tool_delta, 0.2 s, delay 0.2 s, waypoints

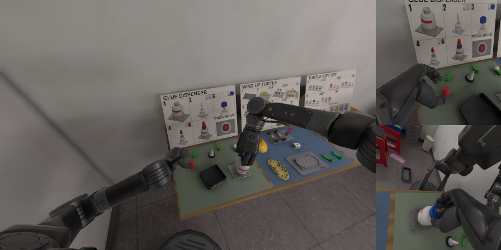R 244 475 301, 0 100 0, -40 0 -92, 30, tips 15 25 124, 24 70 125, 6 69 124, -9 40 58, -21 40 53. L -12 516 317, 55 82 18, 31 0 -95, 39, tips 15 -20 124, 24 -74 126, 6 -73 125, -10 -41 66, -22 -39 60. Base. Camera 580, -1 68 74, 100 1 0

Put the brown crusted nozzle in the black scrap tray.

R500500500500500388485t503531489i498484496m500487495r500501499l500500499 L500500500500500500501t500500500i500500500m500499501r500500499l500500500 B500500500
